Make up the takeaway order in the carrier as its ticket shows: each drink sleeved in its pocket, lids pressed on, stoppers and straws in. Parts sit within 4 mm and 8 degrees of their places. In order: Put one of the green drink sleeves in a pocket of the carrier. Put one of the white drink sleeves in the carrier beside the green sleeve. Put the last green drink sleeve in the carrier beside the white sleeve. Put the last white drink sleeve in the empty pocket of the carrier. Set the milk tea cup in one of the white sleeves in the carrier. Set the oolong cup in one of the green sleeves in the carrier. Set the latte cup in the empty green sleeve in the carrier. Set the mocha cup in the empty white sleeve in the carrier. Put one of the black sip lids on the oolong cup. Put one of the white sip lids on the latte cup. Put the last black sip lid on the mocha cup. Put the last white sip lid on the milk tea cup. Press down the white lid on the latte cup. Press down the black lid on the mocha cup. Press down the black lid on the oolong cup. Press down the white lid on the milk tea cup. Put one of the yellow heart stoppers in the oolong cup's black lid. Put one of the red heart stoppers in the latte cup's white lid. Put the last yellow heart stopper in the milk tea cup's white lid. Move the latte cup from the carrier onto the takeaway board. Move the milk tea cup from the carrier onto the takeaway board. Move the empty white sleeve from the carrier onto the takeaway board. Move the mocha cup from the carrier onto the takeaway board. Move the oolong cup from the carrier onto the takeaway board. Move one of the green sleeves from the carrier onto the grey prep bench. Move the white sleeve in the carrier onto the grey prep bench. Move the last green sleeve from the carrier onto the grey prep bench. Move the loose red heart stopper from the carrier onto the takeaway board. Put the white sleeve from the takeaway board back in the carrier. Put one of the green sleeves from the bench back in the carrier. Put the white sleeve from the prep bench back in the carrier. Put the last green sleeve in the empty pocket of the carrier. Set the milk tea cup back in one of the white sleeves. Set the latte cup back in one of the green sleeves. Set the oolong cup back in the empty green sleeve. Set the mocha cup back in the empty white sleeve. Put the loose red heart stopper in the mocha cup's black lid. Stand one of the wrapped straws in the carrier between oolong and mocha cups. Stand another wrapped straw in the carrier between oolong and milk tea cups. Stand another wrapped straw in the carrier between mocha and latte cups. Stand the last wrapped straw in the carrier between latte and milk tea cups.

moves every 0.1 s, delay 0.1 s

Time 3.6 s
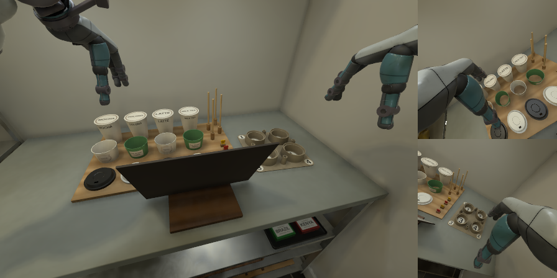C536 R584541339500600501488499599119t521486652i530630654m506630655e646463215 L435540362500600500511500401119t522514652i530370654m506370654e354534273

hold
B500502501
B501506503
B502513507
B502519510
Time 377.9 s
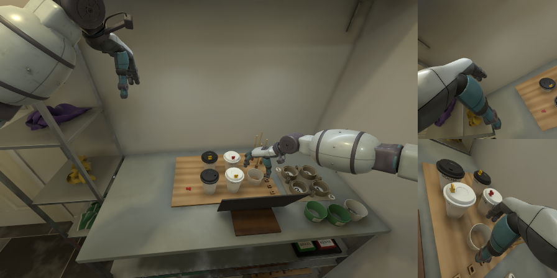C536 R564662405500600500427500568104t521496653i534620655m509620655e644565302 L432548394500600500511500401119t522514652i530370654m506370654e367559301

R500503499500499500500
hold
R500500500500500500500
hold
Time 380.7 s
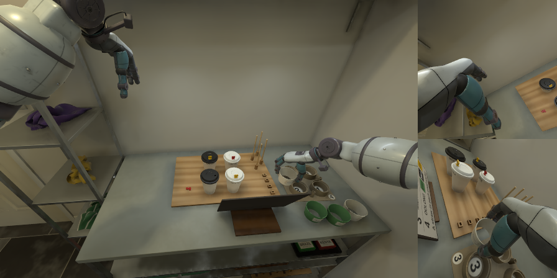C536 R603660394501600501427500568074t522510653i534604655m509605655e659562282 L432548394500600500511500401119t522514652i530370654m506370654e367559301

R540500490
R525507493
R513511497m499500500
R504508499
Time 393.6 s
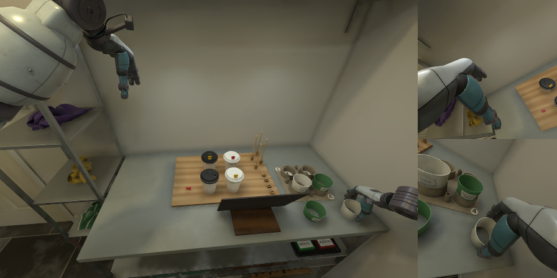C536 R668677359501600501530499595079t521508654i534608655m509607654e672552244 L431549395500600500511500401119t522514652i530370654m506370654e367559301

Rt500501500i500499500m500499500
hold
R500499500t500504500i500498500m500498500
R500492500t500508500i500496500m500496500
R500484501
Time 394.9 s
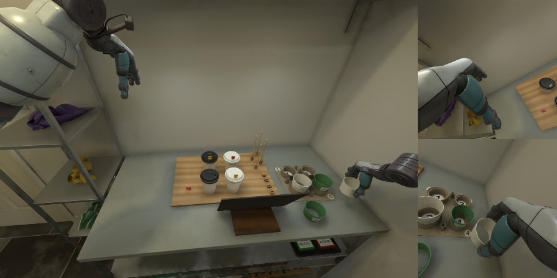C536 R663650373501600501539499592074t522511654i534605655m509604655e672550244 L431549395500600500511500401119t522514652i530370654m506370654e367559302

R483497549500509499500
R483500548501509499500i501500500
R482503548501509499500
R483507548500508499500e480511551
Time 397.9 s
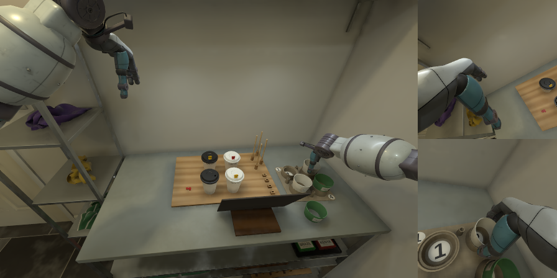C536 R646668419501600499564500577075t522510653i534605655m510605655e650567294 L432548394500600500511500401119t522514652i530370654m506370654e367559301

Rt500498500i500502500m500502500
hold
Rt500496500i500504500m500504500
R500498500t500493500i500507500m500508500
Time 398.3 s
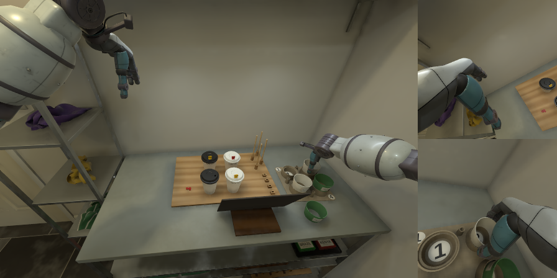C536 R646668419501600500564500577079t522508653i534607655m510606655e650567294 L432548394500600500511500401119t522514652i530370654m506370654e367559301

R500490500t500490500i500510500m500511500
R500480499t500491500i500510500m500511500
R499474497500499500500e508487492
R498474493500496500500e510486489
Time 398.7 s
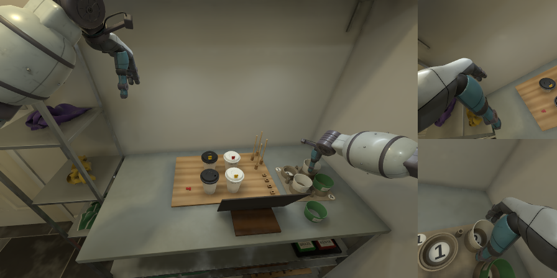C536 R646662418501600500564500577101t522497654i534619655m510619655e652566292 L432548394500600500511500401119t522514652i530370654m506370654e367559301

R494482487500492500500
R493489481500488501500m499500500
R491497475499485501500
R490499472499483501500
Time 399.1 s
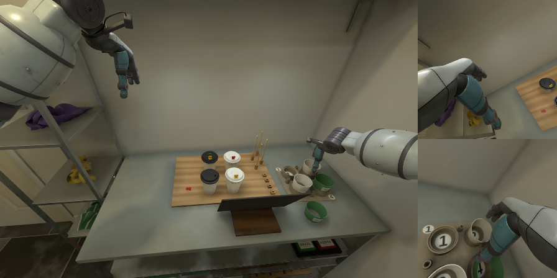C536 R644655412501600500552499585104t522496654i534620655m509620655e657561285 L432548394500600500511500401119t522514652i530370654m506370654e367559301

R488500470500482501500
R488501470500481501500
R489502469500481501500
R489501470499481501500
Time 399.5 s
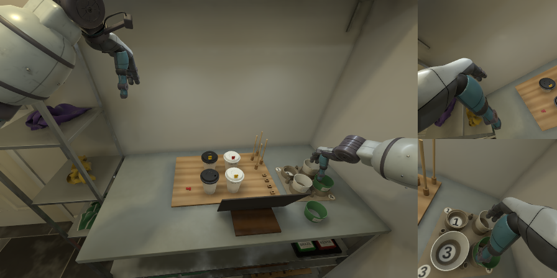C536 R638655399501600500527499596104t522496654i534620655m509620655e664558273 L432548394500600500511500401119t522514652i530370654m506370654e367559301

R489501470499482501500
R489501470500482501500
R489502469500481501500
R488502470499481501500
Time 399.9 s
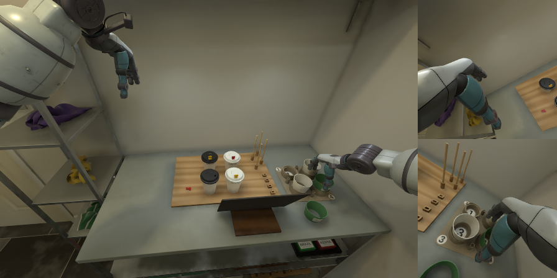C536 R634656386502600501499499600104t522496654i534620655m509620655e668555261 L432548394500600500511500401119t522514652i530370654m506370654e367559301

R488502470499482501500
R489502470499482501500
R489503470499481501500
R489504470499481501500
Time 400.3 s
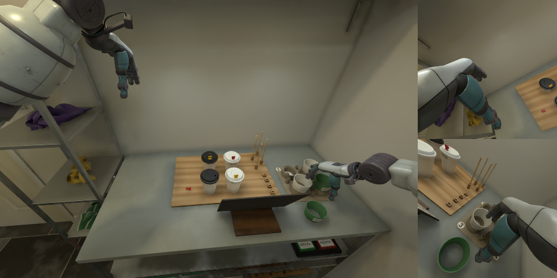C536 R629656373502600501471500596104t522496654i534620655m509620655e671552252 L432548394500600500511500401119t522514652i530370654m506370654e367559301

R489507470499482501500
R489510471499482501500
R490515474499484501500
R492518479499487501500
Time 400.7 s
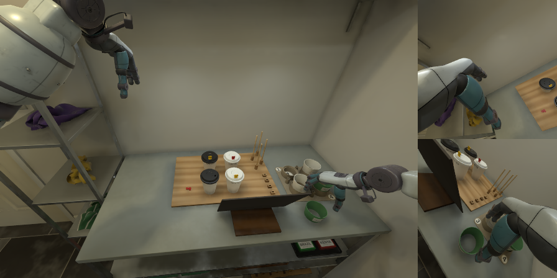C536 R624659360501600501446500584104t522496654i534620655m509620655e672551245 L432548394500600500511500401119t522514652i530370654m506370654e367559301

R495519488499492501500
R498516496
R500510499
R500503499500500500500
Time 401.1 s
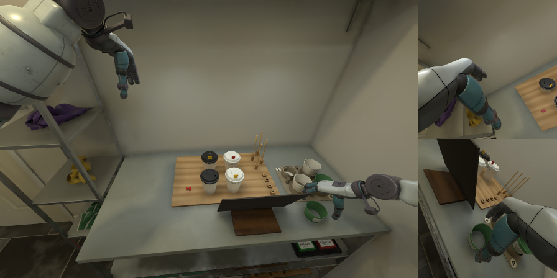C536 R622667355500600500438500579104t522496654i534620655m509620655e672551246 L432548394500600500511500401119t522514652i530370654m506370654e367559301

hold
hold
hold
hold
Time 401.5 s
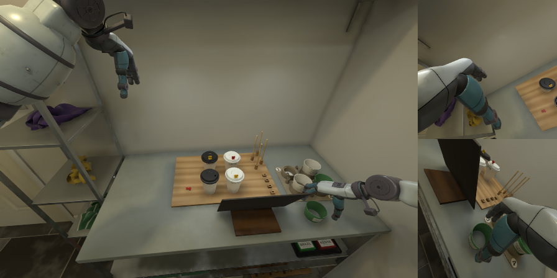C536 R622667355501600500438500579104t522496654i534620655m509620655e672551246 L432548394500600500511500401119t522514652i530370654m506370654e367559301

R502513502t500501500i499499500m500499500
R503525503t500504500i499496500m500495500
R502524502t500507500i500492500m500492500
R500515501t500510500i500490500m500490500
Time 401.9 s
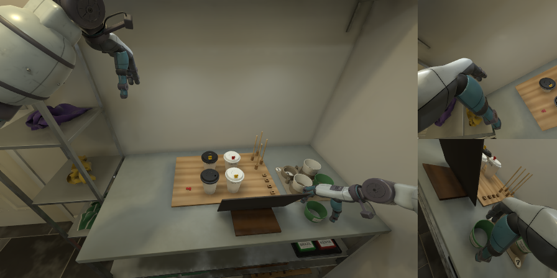C536 R622673356500600500438500579099t522498654i533617655m509617655e671553249 L432548394500600500511500401119t522514652i530370654m506370654e367559301

R500507500t500510500i500490500m500495500
R500502499t500502500i500499500
Ri500501500m500499500
Rt499500500i500498500m500496500
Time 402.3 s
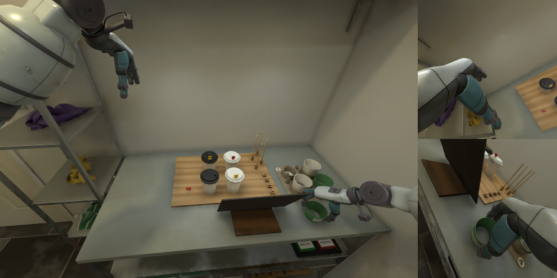C536 R623676356501600500438500579083t522507654i534609655m509611655e671555251 L432548394500600500511500401119t522514652i530370654m506370654e367559301

Rt500503500
hold
Rt500499500i500501500
R500498500t500502500i500499500m500498500
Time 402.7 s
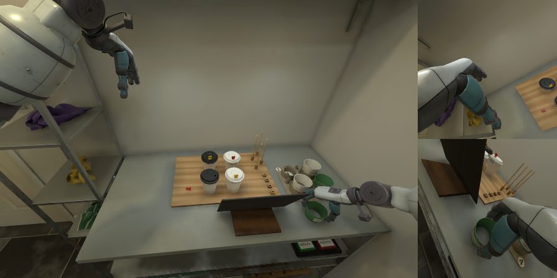C536 R623676356501600500438500579078t522508654i533607655m509607655e671554251 L432548394500600500511500401119t522514652i530370654m506370654e367559301

R499491500t500506500i500497500m500496499
R499482501t500509500i500495500m500495499
R500468504
R500458509t500508500i500495500m500495500
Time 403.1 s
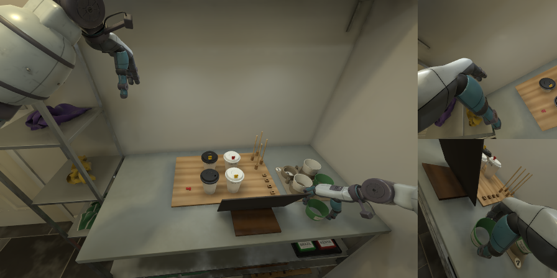C536 R622671356501600500438500579075t521510654i534606655m509605654e671553249 L432548394500600500511500401119t522514652i530370654m506370654e367559301

R498455519t500507500
R498458529t500505500i500497500m500497500
R498467541t500503500i500498500
R497478550t500502500i500499500m500499500e492506536
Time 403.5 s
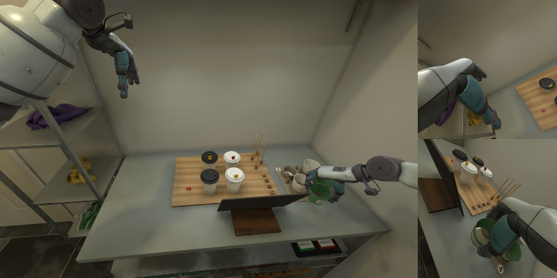C536 R622652366501600500438500579073t521510654i534604655m509604655e671551248 L432548394500600500511500401119t522514652i530370654m506370654e367559301

R496488555t500501500
R496493561i500500499
R495501558t501500500m501500500
R496506555e479510549
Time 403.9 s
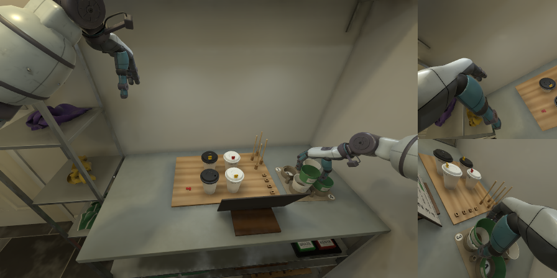C536 R620647390500600500438500579074t521510654i534604654m509604655e666554266 L432548394499600500511500401119t522514652i530370654m506370654e367559301

R496510554i500500501e476510549
R497516551e474514547
R498526540t499500500m499500500e476518538
R499530528e480518528
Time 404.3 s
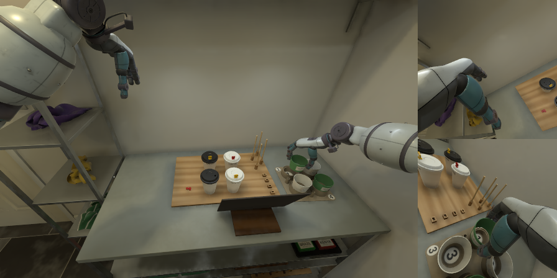C536 R618652412500600499438500579075t522509654i534605655m509604655e656559287 L432548394499600500511500401119t522514652i530370654m506370654e367559301

R500527514
R500520503t500502500
R500511498t500503500i500499500m500499500
Rt500504500i500498500m500498500
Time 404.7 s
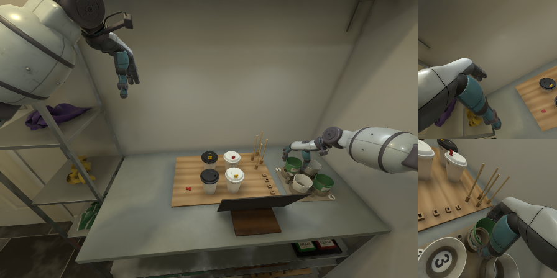C536 R618662417500600499438500579075t521509654i534605655m509604655e650566295 L432548394500600500511500401119t522514652i530370654m506370654e367559301

Rt500503500
R501502500t500502500
Rt500501500i500499500m500499500
hold
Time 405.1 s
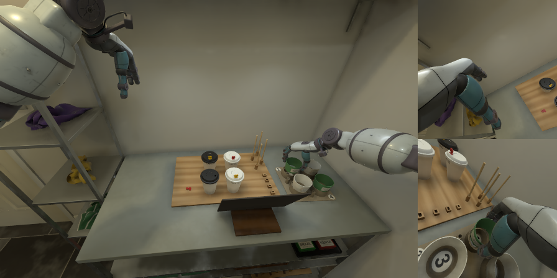C536 R618663417500600500438500579074t522510654i534604655m509604655e650566295 L432548394500600500511500401119t522514652i530370654m506370654e367559301

hold
Rt500501500m501500500
Rt501500500i500500499
R500504501
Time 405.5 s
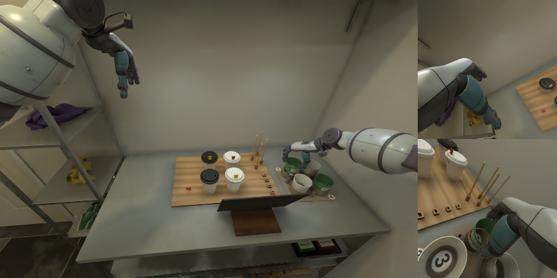C536 R618662418500600500438500579074t522509653i534604655m509604655e650566295 L432548394500600500511500401119t522514652i530370654m506370654e367559301

R500508502499500501500
R499509502
R500508501t499500500
R500507501
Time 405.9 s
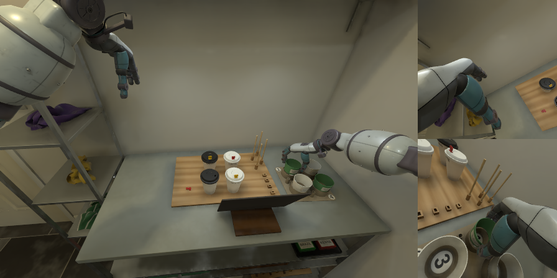C536 R618666418499600499438500579075t522509653i534605654m509604655e648568296 L432548394500600500511500401119t522514652i530370654m506370654e367559301

R500506500
hold
R500501500
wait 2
R500501500
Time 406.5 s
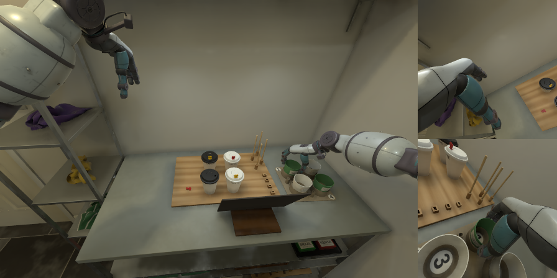C536 R618668418499600499438500579075t521509653i534605654m509604655e648569297 L432548394500600500511500401119t522514652i530370654m506370654e367559301

hold
Rt500499500i500501500m500501500
R500500500
Rt500498500i500502500m500502500
Rt500498500i500502500m500502500
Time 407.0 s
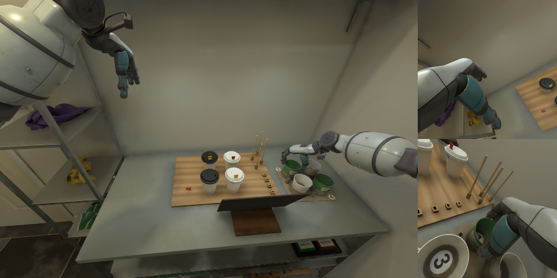C536 R618668418499600499438500579077t521508653i534605654m510605655e648569297 L432548394500600500511500401119t522514652i530370654m506370654e367559301

Rt500495500i500505500m500506500
R500499500t500492500i500509500m500510500
R500490500t500489500i500511500m500512500
R499480500t500488500i500511501m500512500
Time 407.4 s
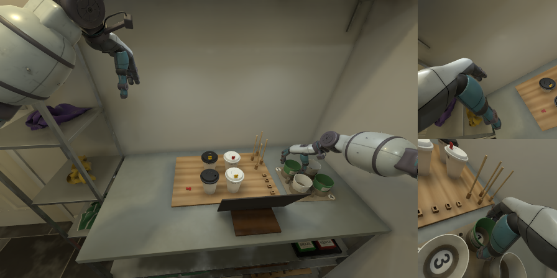C536 R618667418499600499438500579091t521501654i534613654m510613655e648569297 L432548394500600500511500401119t522514652i530370654m506370654e367559301

R497473498t500493500i500508501e507484495
R492472495i500504500e508482493
R480477488500499500500t500501500e509485490
R467486482e509488489
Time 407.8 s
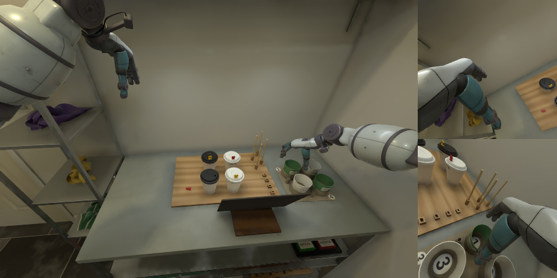C536 R615656417500600500438500579110t521492654i534623655m510622655e651564295 L432548394500600500511500401119t522514652i530370654m506370654e367559301

R459491478500499500500e508489490
R453494476500498500500e506491493
R451493477500498500500e504492496
R451495478e501494500
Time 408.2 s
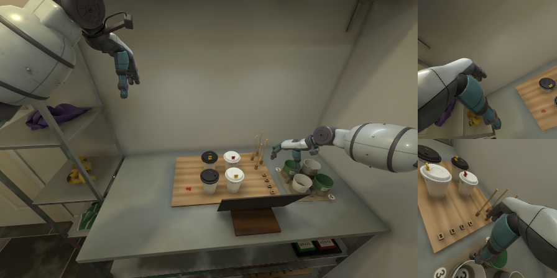C536 R597652407500600500437500577109t521493654i534623655m510622655e654559290 L432548394500600500511500401119t522514652i530370654m506370654e367559301

R450494481500498500500e498495503
R449493483e496496506
R449494484500498501500e493497511
R449496486499498501500
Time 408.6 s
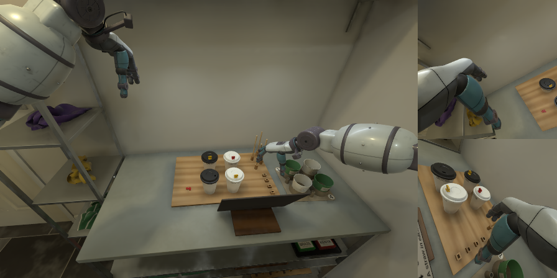C536 R575650399501600501435500576109t521493654i534623655m510622655e654556292 L432548394500600500511500401119t522514652i530370654m506370654e367559301

R448493490500498500500
R447494491500498500500
R447495492e483500523
R449495494500499500500e480499524
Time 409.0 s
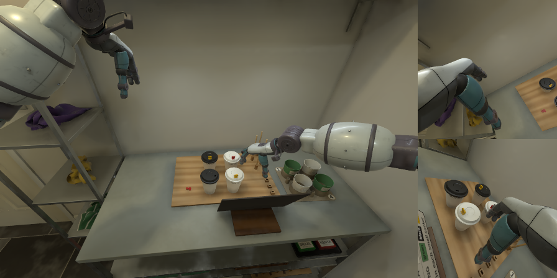C536 R552647394500600500433500574109t521493654i534623655m510622655e649556299 L432548394500600500511500401119t522514652i530370654m506370654e367559301

R454499496500498500500e480502522
R462503497e482505519
R477510497500499500500e488507513
R489510499
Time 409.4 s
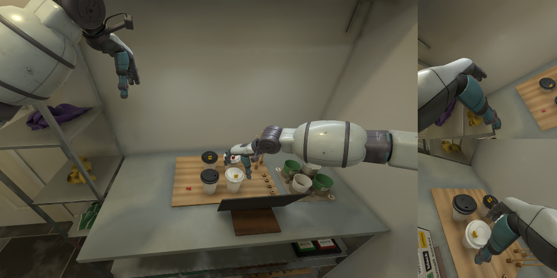C536 R534648393501600500432500573109t521493654i534623655m510623655e640557309 L432549394500600500511500401119t522514652i530370654m506370654e367559301

R497505501
hold
R500501499
hold
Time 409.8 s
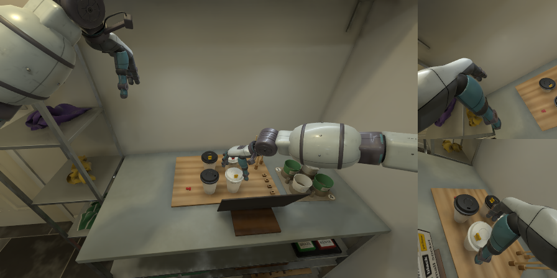C536 R532650392501600501432500573109t521493654i534623655m510622655e638559310 L432548394500600500511500401119t522514652i530370654m506370654e367559301

hold
hold
R501512499t500501500i500498500m499499500
R501523497t501500500i500499500m499500500
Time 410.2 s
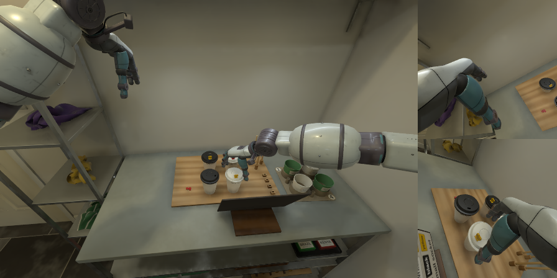C536 R532650392501600501432500573109t521493654i534623655m510622655e638559310 L432548394500600500511500401119t522514652i530370654m506370654e367559301

R500523497t500508502i499495501m500496500
R500514500t500500499i500499500m500499500
R500506501t500501500i500499500
Rt500510501i500495501m500495500
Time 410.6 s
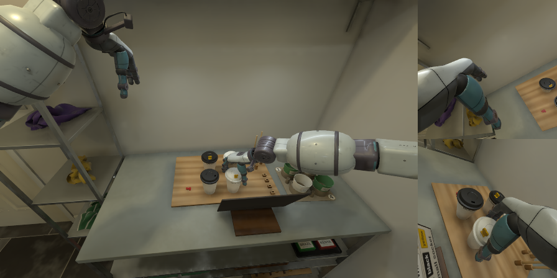C536 R532658392501600501432500573103t522497654i534619655m509620655e637563310 L432548394500600500511500401119t522514652i530370654m506370654e367559301

Rt500499500i500500499m500499500
Rt500502500i500499500m500498500
Rt500494498i500502499m500499499
Rt500500499i500497500m500495500
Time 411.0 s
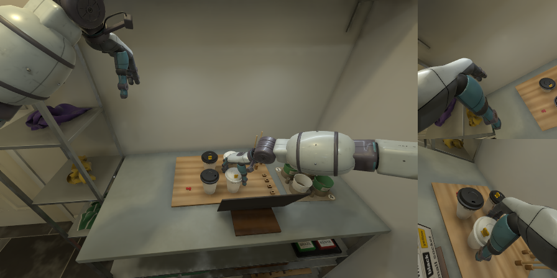C536 R532659392501600501432500573099t522499654i534618655m509618655e637563311 L432548394500600500511500401119t522514652i530370654m506370654e367559301

Rt500504499i500494500m500492500
Rt500509500i500491500m500490500
Rt500511500i500490500m500490500
Rt500511500i500501500m500495500
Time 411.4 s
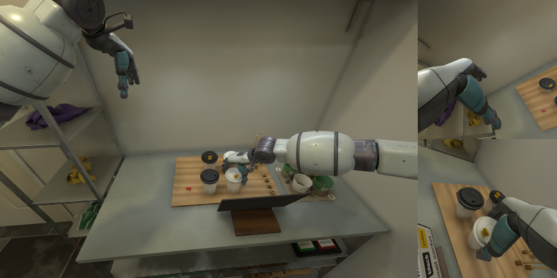C536 R532659392501600501432500573086t522503653i534611655m509609654e637563310 L432548394500600500511500401119t522514652i530370654m506370654e367559301

Rt500502500i500500501m501500500
Rt500504500i500497500m500498499
Rt500507500i499493500m500496499
Rt500508501
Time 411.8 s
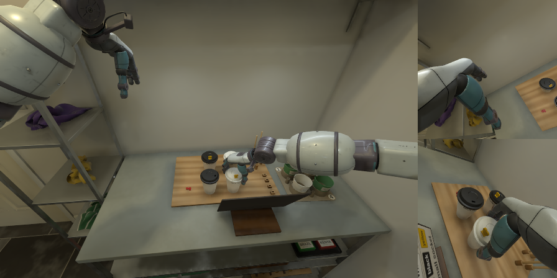C536 R532659392501600501432500573085t522505653i534611655m509608654e637563310 L432548394500600500511500401119t522514652i530370654m506370654e367559301

Rt500511501i500494500m500494500
hold
hold
hold
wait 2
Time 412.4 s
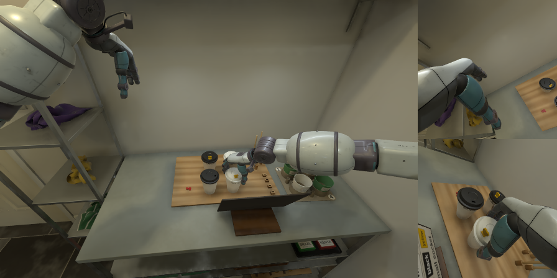C536 R532659392501600501432500573083t521505653i534610654m509607654e637563310 L432548394500600500511500401119t522514652i530370654m506370654e367559301

R500499500
R501492500
R503482500e505489497
R512474500e511484491
R525470499e517483484
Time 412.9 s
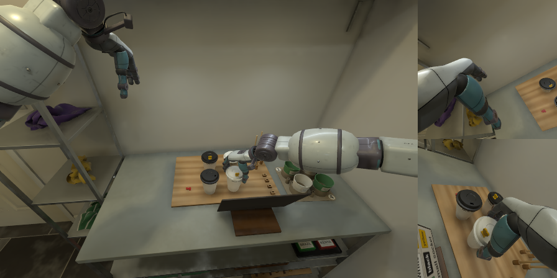C536 R533654391501600501431500573083t521505653i534610654m509607654e638561309 L432548394500600500511500401119t522514652i530370654m506370654e367559301

R539474498e523485476
R548480498t502511500i499495500e525488471
R553486499e525491469
R554489500e523493469
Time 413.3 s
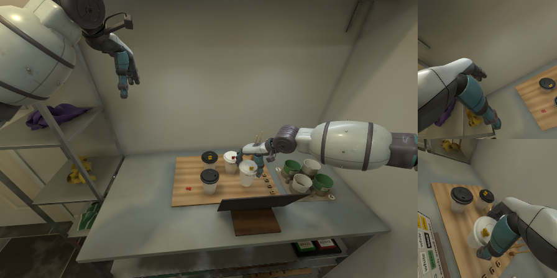C536 R551644391501600501431500573083t522505653i534610654m509607654e647555300 L432548394500600500511500401119t522514652i530370654m506370654e367559301

R554491499499499500500e521495470
R554488499e519495470
R554490499e516496472
R554490499e514496474
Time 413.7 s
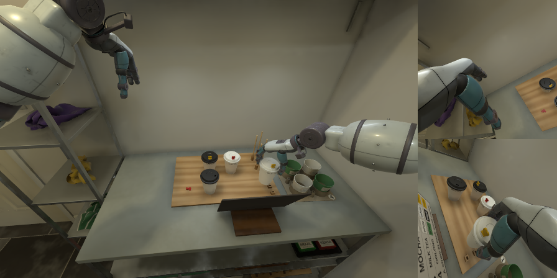C536 R575640390500600501431500572083t523505653i534610654m509607655e657553286 L432548394500600500511500401119t522514652i530370654m506370654e367559301

R554490499
R554491499t499510500
R554490500
R552491499
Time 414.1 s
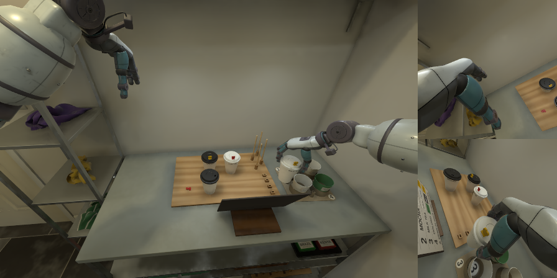C536 R598636390500600501431500572083t522505653i534610654m509607654e663552275 L432548394500600500511500401119t522514652i530370654m506370654e367559301

R547496498
R538500499
R525506500
R512509501
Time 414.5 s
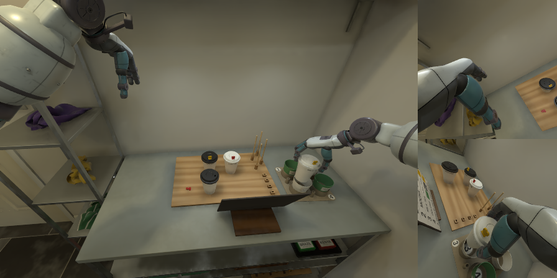C536 R617635390500600501431500572083t522505653i533610654m509607655e666552268 L432548394500600500511500401119t522514652i530370654m506370654e367559301

R503507500
R500501500
hold
hold
